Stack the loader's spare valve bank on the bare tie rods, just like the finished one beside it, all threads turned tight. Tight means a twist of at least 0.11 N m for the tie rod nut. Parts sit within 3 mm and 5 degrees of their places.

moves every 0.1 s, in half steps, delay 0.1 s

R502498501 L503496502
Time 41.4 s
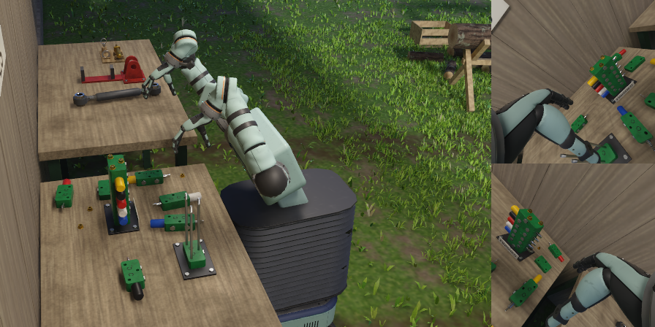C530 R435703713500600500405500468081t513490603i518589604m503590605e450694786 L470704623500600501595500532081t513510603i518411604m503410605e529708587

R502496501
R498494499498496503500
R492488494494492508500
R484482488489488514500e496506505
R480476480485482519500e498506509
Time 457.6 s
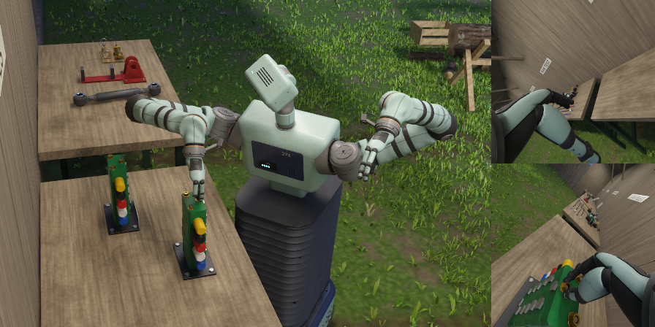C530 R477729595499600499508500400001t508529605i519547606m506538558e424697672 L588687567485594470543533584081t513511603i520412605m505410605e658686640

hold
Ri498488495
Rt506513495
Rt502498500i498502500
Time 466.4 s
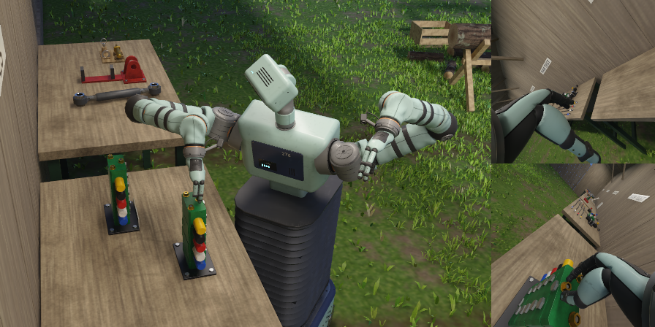C530 R477730595499600500508500400008t509524605i518552606m506538558e424697672 L588687567485594470543533584081t513511603i520412605m505410605e658686640

Rt501509499i499492498
Rt508512499i495488497
Rt510512498i495488496
Rt510507499i496492498
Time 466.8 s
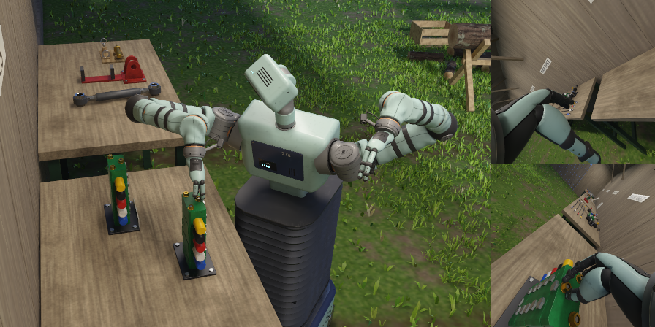C530 R477730595499600499508500400000t505531604i522545605m506538558e424697672 L588687567485594470543533584081t513511603i520412605m505410605e658686640

Rt510507498i496492496
hold
Rt509509497i496491496
Rt509510496
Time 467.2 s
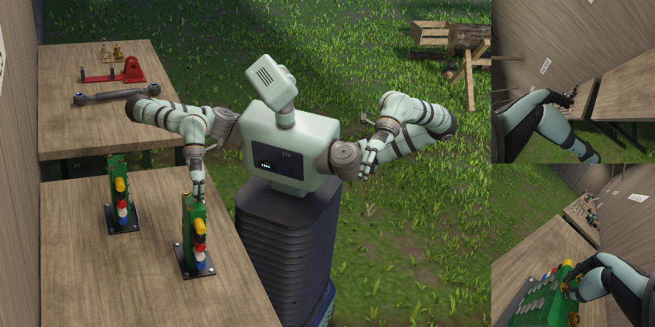C530 R477729595499600499508500400000t507530605i520546606m506538558e424697672 L588687567485594470543533584081t513511603i520412605m505410605e658686640

Rt509511496i497490496
Ri498489495
hold
Rt506513495
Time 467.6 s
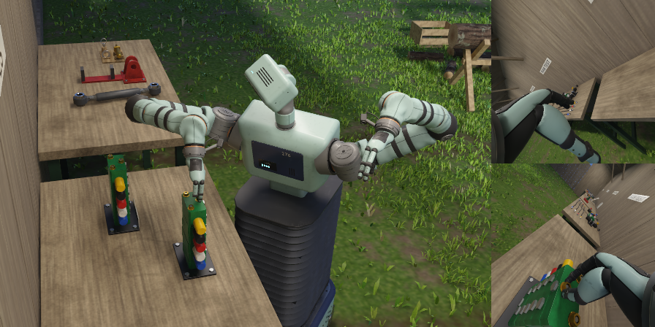C530 R477730595499600499508500400002t511528605i516548606m506538558e424697672 L588687567485594470543533584081t513511603i520412605m505410605e658686640

Rt502498500i498502500
Rt502496500i498505500
Rt501496500i499504500
Rt497497500i504503500
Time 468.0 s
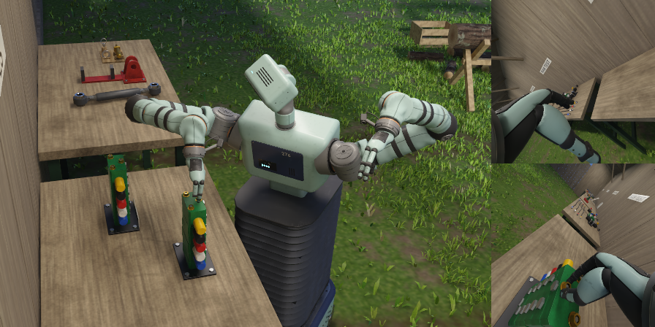C530 R477730595499600499508500400006t514526605i513550606m506538558e424697672 L588687567485594470543533584081t513511603i520412605m505410605e658686641

Rt491500500i508499500
Rt489504500i510496500
Rt492506500i508495500
Rt499508499i502493499
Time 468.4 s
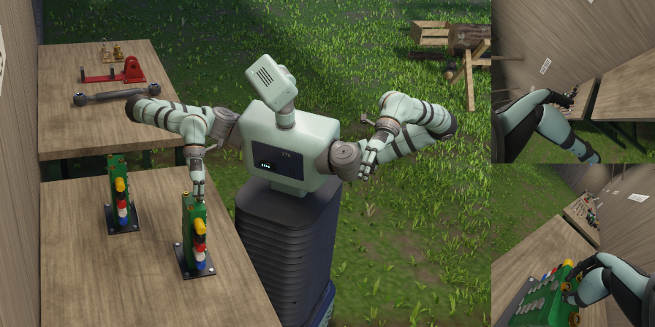C530 R477730595499600499508500400008t507525605i520551606m506538558e424697672 L588687567485594470543533584081t513511603i520412605m505410605e658686640

Rt505510498i496490497
Rt509512498i494487496
Rt510508499i495491497
Ri496492497
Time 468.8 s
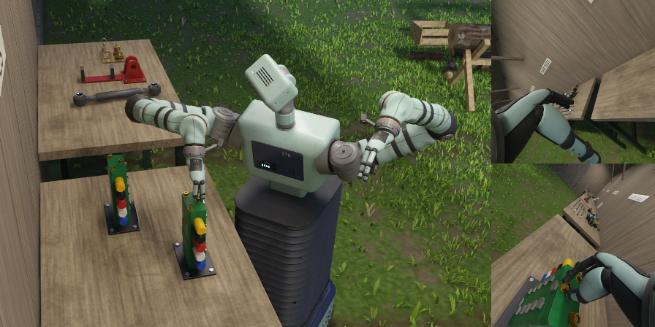C530 R477730595499600499508500400000t505531604i522545605m506538558e424697672 L588687567485594470543533584081t513511603i520412605m505410605e658686640

Rt510508498
Ri497491496
Rt509510496
Rt509511496i497490495
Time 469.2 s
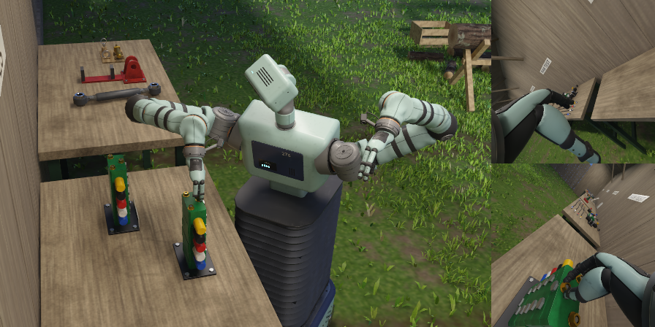C530 R477729595499600499508500400000t508530605i519546606m506538558e424697672 L588687567485594470543533584081t513511603i520412605m505410605e658686640

Ri497489495
Rt508512496
hold
Rt503499500i497501500
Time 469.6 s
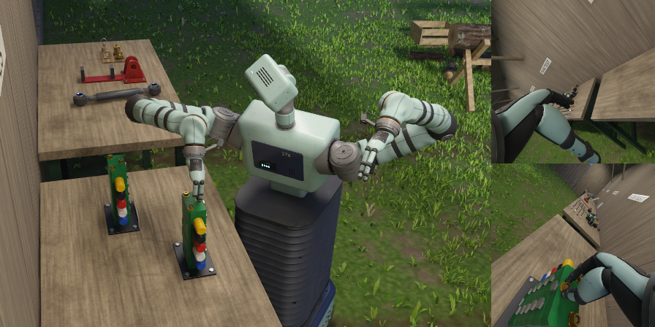C530 R477730595499600499508500400002t511528605i516548606m506538558e424697672 L588687567485594470543533584081t513511603i520412605m505410605e658686640

Rt503496499i498504500
Ri498505500
Rt499497500i502503500
Rt493499500i506501500
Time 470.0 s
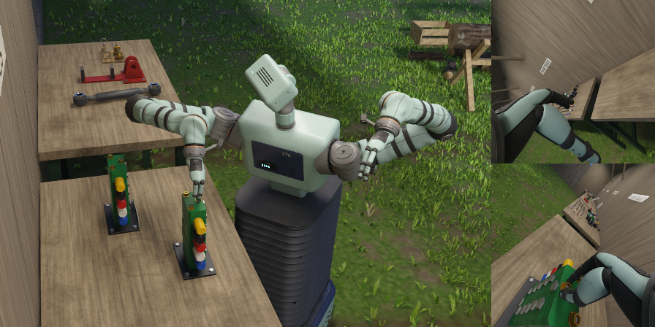C530 R477730595499600499508500400007t514525604i513551606m506538558e424697672 L588687567485594470543533584081t513511603i520412605m505410605e658686641

Rt489502500i510497500
Rt489505500i509495500
Rt495507500i504494499
Rt503510499i498491498
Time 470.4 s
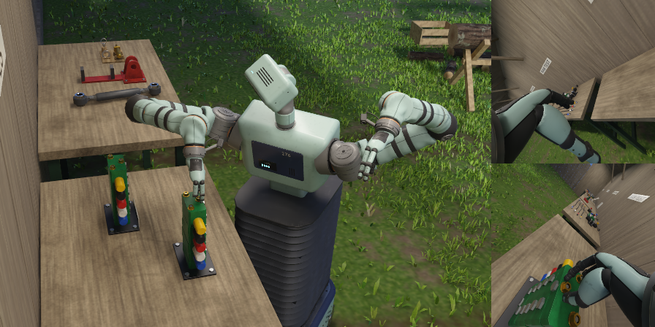C530 R477730595499600500508500400006t505526605i522550606m506538558e424697672 L588687567485594470543533584081t513511603i520412605m505410605e658686640

Rt509512498i495488496
Rt511508499i495490497
hold
Rt510507498
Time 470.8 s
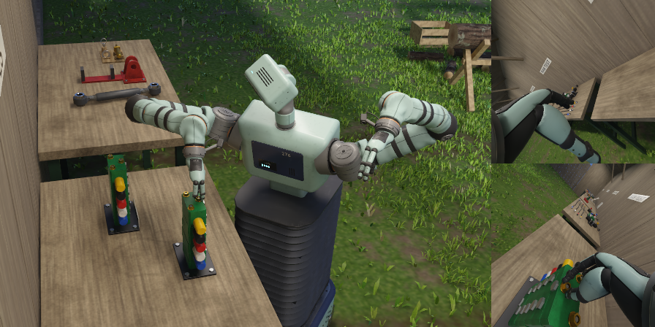C530 R477730595499600499508500400000t505531604i522545605m506538558e424697672 L588687567485594470543533584081t513511603i520412605m505410605e658686640

Rt509509497i496491496
Rt509510497
Rt509511496i496490495
hold
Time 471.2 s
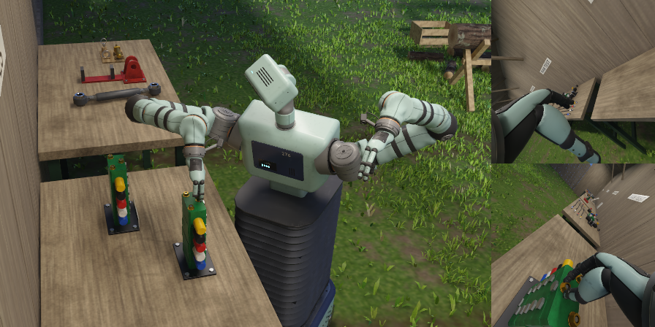C530 R477729595499600499508500400001t508529605i519547606m506538558e424697672 L588687567485594470543533584081t513511603i520412605m505410605e658686640

hold
Rt507513496i499488496
Rt503500500i497500500
Rt503498500i498503500
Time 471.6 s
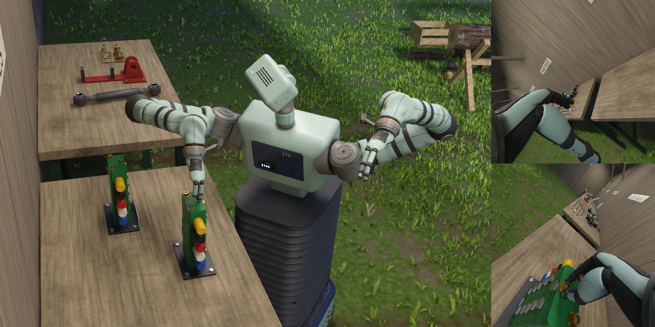C530 R477730595499600499508500400002t512528605i515548606m506538558e424697672 L588687567485594470543533584081t513511603i520412605m505410605e658686641

Rt502495499i499504499
Rt500496499i501503499
Rt495498500i505502500
Rt491502500i509499500
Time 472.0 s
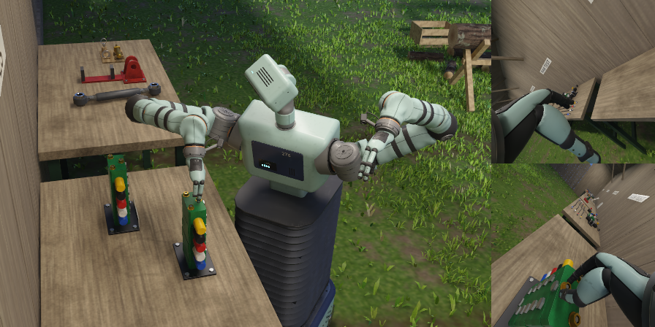C530 R477730595499600499508500400008t514524604i513552605m506538558e424697672 L588687567485594470543533584081t513511603i520412605m505410605e658686640

Rt489505500i510496500
Rt493506500i506495500
Rt500508499i500492499
Rt506511498i495489497
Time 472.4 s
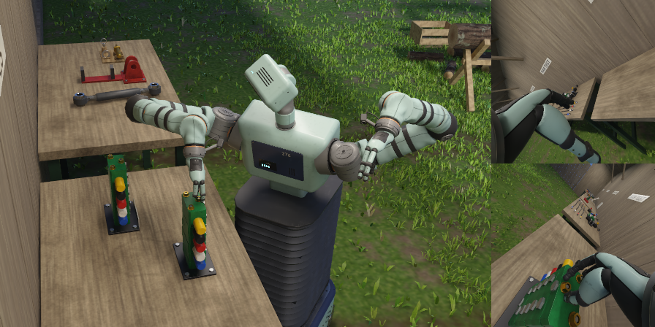C530 R477730595499600499508500400004t504527605i524549605m506538558e424697672 L588687567485594470543533584081t513511603i520412605m505410605e658686640

Rt509512498i494487496
Rt510507499i496492497
Rt510507499
Rt510508498i497492496
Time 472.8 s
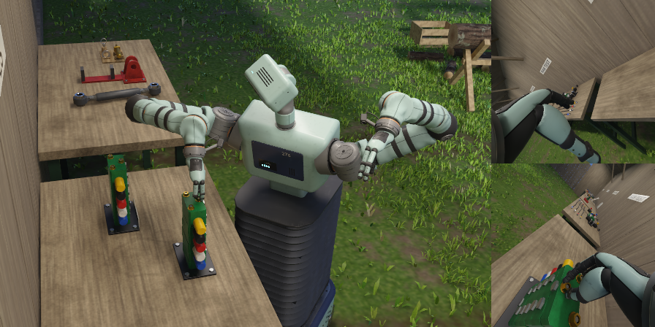C530 R477730595499600499508500400000t505531604i521545605m506538558e424697672 L588687567485594470543533584081t513511603i520412605m505410605e658686640

Ri496491496
Rt509510497
Rt509511496
Ri498489495
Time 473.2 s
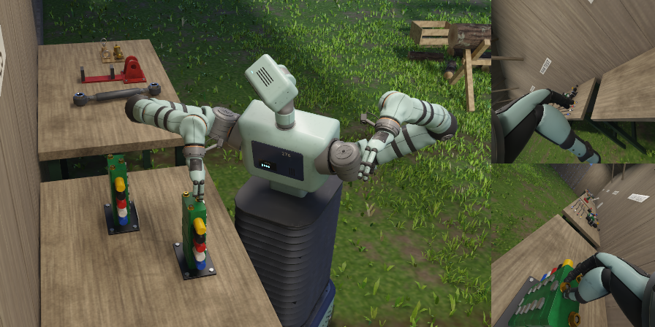C530 R477730595499600499508500400001t509529605i518547606m506538558e424697672 L588687567485594470543533584081t513511603i520412605m505410605e658686640

hold
Rt507513495
Rt503499499i498501500
Rt502496499i498504500
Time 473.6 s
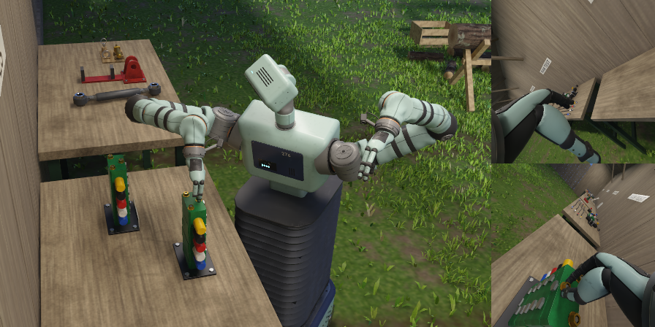C530 R477730595499600499508500400003t513528605i515548605m506538558e424697672 L588687567485594470543533584081t513511603i520412605m505410605e658686640

R501498503t501495500i498504500
Rt497497500i502503500
Rt492500500i507500500
Rt489504500i510497500
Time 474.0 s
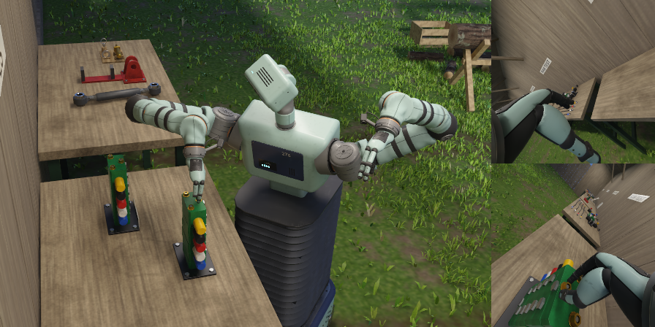C530 R477730595499600499508500400009t514524604i513552605m506538558e424697672 L588687567485594470543533584081t513511603i520412605m505410605e658686641

Rt490505500i509496500
Rt497507500i503494499
Rt505510499i498490498
Rt509512498i494487496
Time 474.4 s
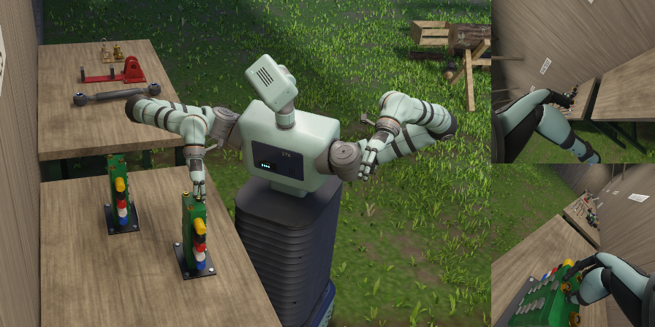C530 R477730595499600500508500400003t503528605i524549605m506538558e424697672 L588687567485594470543533584081t513511603i520412605m505410605e658686640

Rt511508499i495491497
hold
Rt510508498
Ri497491496
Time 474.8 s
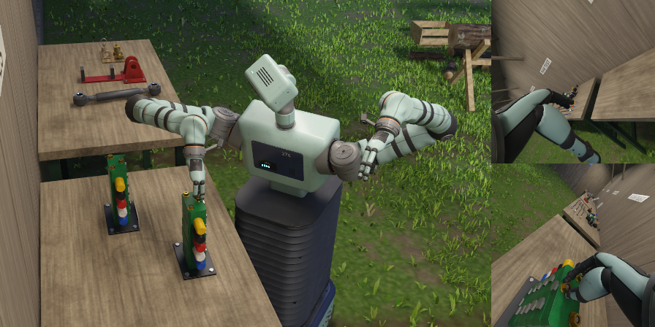C530 R477730595499600499508500400000t506530605i520546605m506538558e424697672 L588687567485594470543533584081t513511603i520412605m505410605e658686640

Rt509510497
Rt509511496i496490495
hold
Rt508512495
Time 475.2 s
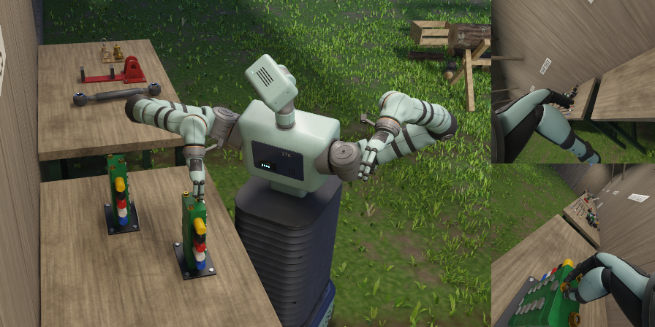C530 R477730595499600499508500400001t509529605i518547606m506538558e424697672 L588687567485594470543533584081t513511603i520412605m505410605e658686640

Ri500488496
Rt502500499i499500500
Rt502497500i500503500
Rt502496500i500504500
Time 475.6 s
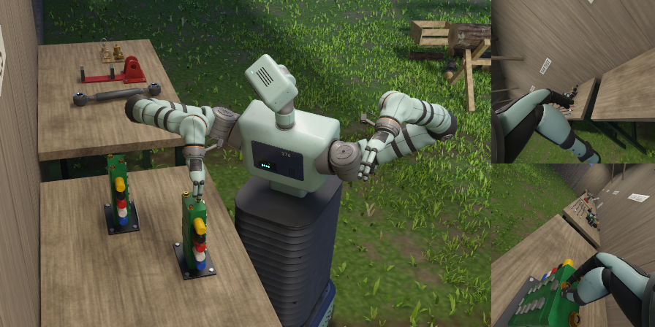C530 R477730595499600499508500400003t513528605i513549606m506538558e424697672 L588687567485594470543533584081t513511603i520412605m505410605e658686640

Rt499497500i501503500
Rt494499500i505502500
Rt490502500i509498500
Rt489504500i510496500
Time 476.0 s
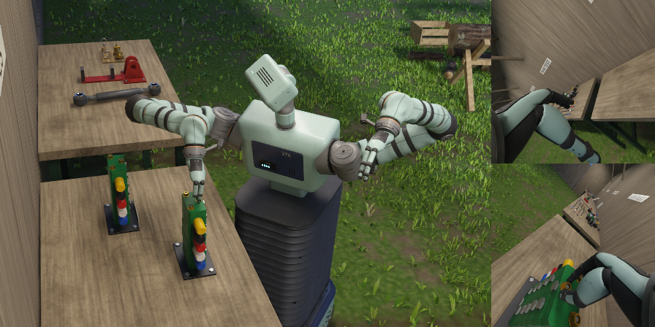C530 R477730595499600499508500400009t513524605i515552606m506538558e424697672 L588687567485594470543533584081t513511603i520412605m505410605e658686641

Rt494506500i506494500
Rt501509499i499492498
Rt508512498i495488496
Rt509512498i494488496
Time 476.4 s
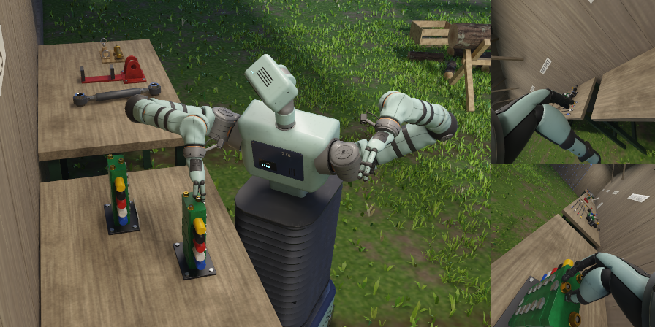C530 R477730595499600499508500400000t504530605i523547605m506538558e424697672 L588687567485594470543533584081t513511603i520412605m505410605e658686640

Rt510507499i496492498
Ri496492497
Rt510508497
Rt510509497i497491496
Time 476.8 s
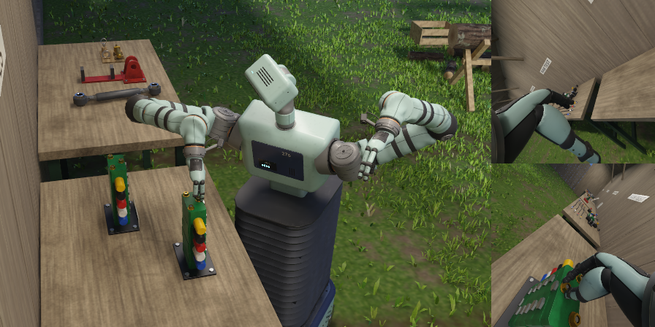C530 R477730595499600499508499400000t506530605i520546606m506538558e424697672 L588687567485594470543533584081t513511603i520412605m505410605e658686640

Rt509510496i496490495
Rt509511496
Rt508512496
Rt507513496
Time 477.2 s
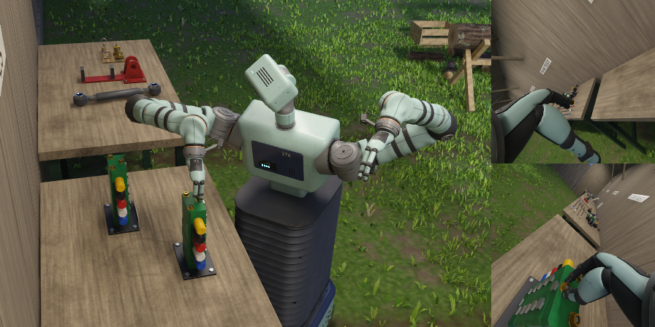C530 R477730595499600499508500400002t510528605i516548606m506538558e424697672 L588687567485594470543533584081t513511603i520412605m505410605e658686640

hold
Rt502499500i499502500
R500498504t502496500i499505500
Rt500496500
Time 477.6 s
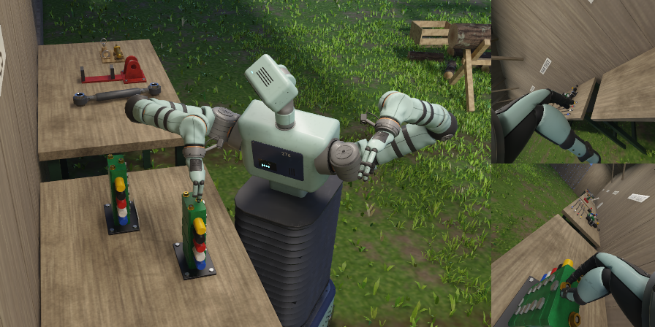C530 R477730595499600499508500400003t513527605i514549606m506538558e424697672 L588687567485594470543533584081t513511603i520412605m505410605e658686641

Rt496497500i503502500
Rt492500500i508499500
Rt489504500i510497500
Rt492506499i508495499
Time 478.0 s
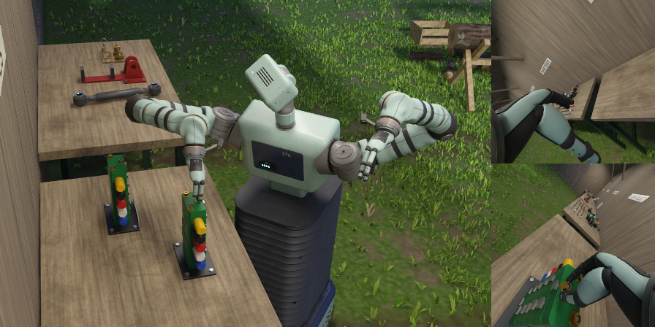C530 R477730595499600499508500400009t511524605i517552606m506538558e424697672 L588687567485594470543533584081t513511603i520412605m505410605e658686640

Rt498508499i502493499
Rt505510499i496490498
Rt509512498i494488496
Rt510507499i495491497
